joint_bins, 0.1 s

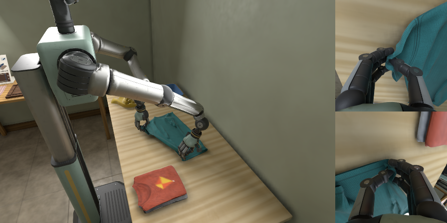R joints 67 -3 -145 23 -63 50 -57, 517 -183 31, -42 0 -91, -90 -9 42, 0, tips 0 -4 143, 23 3 144, 0 13 148, -23 3 144. L joints 64 30 -111 107 -63 -32 -11, 347 120 53, 1 0 -100, 100 8 1, 0, tips 0 5 143, 23 -3 144, 0 -14 147, -23 -3 144. Torso joints 915. Base. Camera 149 -894 897, 29 77 -57, 94 -35 0

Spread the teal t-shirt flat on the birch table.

128 128 128 128 128 128 128 0 128 128 128 128 128 128 128 128 128 128 128 128 129 128 129 128 127 129 128 0 128 128 128 128 128 128 128 128 128 128 128 128 128 128 128 128
